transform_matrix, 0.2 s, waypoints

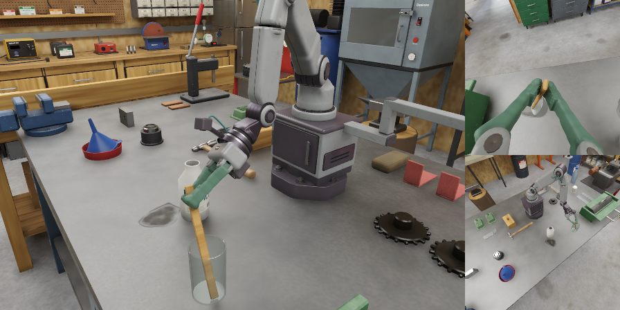R 489 152 185, 81 9 -58, -18 -90 -39, 4. Camera 754 644 519, -54 -74 -40, -81 59 0
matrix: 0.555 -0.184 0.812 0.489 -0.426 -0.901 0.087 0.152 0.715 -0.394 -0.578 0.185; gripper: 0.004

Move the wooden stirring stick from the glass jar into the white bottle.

matrix: 0.538 -0.224 0.813 0.488 -0.436 -0.899 0.041 0.154 0.721 -0.376 -0.581 0.213; gripper: 0.000
